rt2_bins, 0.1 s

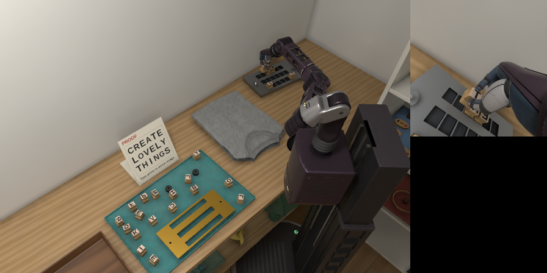R 127 -761 81, -1 0 -100, 55 -83 0, 6, tips 13 26 104, 13 52 105, 5 37 55, -8 35 49, -18 35 44. Base. Camera 384 696 1246, 1 -65 -76, -100 -3 1

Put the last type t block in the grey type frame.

0 128 128 123 128 128 128 255 128 128 128 128 128 128 128 128 128 128 128 128 128 128 128 128 128 128
